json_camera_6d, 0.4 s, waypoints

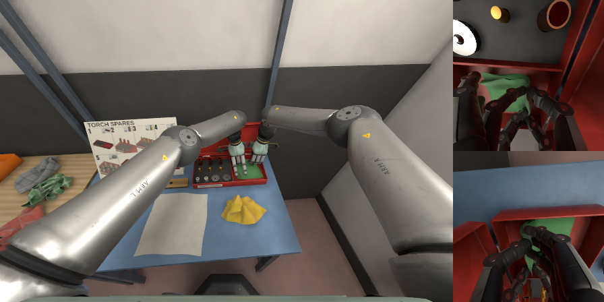R 147 52 825, -16 69 70, 9 72 -69, 0, tips 0 -7 145, 23 2 145, 0 10 149, -23 1 145. L 66 55 820, 17 67 73, -8 -72 68, 1, tips 0 9 146, 23 -84 142, 0 -10 147, -23 -83 143. Base. Head 0 45. Camera 669, 0 -70 -71
{"right": {"position": [0.147, 0.052, 0.825], "rotation": [0.982, 0.051, 0.180, 0.089, 0.720, -0.689], "gripper": 0.000, "thumb": [0.000, -0.007, 0.145], "index": [0.023, 0.002, 0.145], "middle": [0.000, 0.010, 0.149], "ring": [-0.023, 0.001, 0.145]}, "left": {"position": [0.066, 0.055, 0.820], "rotation": [-0.982, 0.177, 0.067, -0.083, -0.724, 0.685], "gripper": 0.001, "thumb": [0.000, 0.009, 0.146], "index": [0.023, -0.084, 0.142], "middle": [0.000, -0.010, 0.147], "ring": [-0.023, -0.083, 0.143]}, "base": [0.000, 0.000, 0.000], "head": [0.000, 0.785]}

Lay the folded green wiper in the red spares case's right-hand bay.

{"right": {"position": [0.142, 0.047, 0.828], "rotation": [0.982, 0.048, 0.185, 0.085, 0.760, -0.644], "gripper": 0.021, "thumb": [0.000, -0.021, 0.145], "index": [0.023, 0.017, 0.147], "middle": [0.000, 0.019, 0.147], "ring": [-0.023, 0.018, 0.147]}, "left": {"position": [0.060, 0.051, 0.823], "rotation": [-0.983, 0.167, 0.074, -0.082, -0.763, 0.641], "gripper": 0.022, "thumb": [0.000, 0.020, 0.145], "index": [0.023, -0.102, 0.129], "middle": [0.000, -0.019, 0.146], "ring": [-0.023, -0.102, 0.130]}, "base": [0.000, 0.000, 0.000], "head": [0.000, 0.785]}
